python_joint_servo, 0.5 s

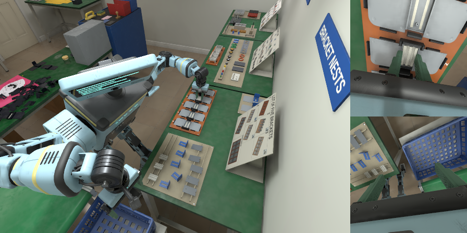R joints 4 136 41 99 131 -88 35, 469 -312 311, 0 0 -100, 0 -100 0, 110. L joints 144 109 -117 118 -99 90 -70, 308 551 30, 0 1 -100, -98 -18 0, 28. Torso joints 365. Base. Camera 729 -397 923, -39 56 -73, 84 54 -3
right.servo_j([0.069, 2.376, 0.709, 1.724, 2.279, -1.542, 0.606])
right.gripper.move(0.110)
left.servo_j([2.509, 1.904, -2.040, 2.052, -1.728, 1.567, -1.215])
left.gripper.move(0.028)
torso.move(0.365)
base.move(0.000, 0.000, 0.000)

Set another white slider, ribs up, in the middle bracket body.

left.servo_j([2.527, 1.906, -2.042, 2.059, -1.727, 1.584, -1.210])
left.gripper.move(0.043)
